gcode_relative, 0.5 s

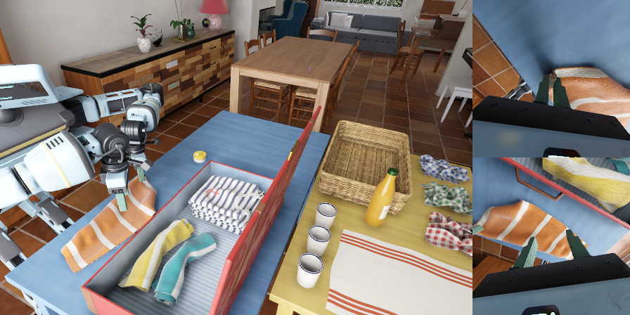R 536 38 154, -4 4 -100, 63 -78 -5, 57. L 382 267 30, 3 -2 -100, 78 -62 4, 10. Base. Camera 1101 -428 740, -34 77 -54, 90 43 4

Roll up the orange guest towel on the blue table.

T1 G91 G1 X-5.5 Y59.3 Z-66.2 A0.1 B0.2 C12.5 S57.3
T2 G91 G1 X0.0 Y0.0 Z0.0 A0.0 B0.0 C0.0 S5.7
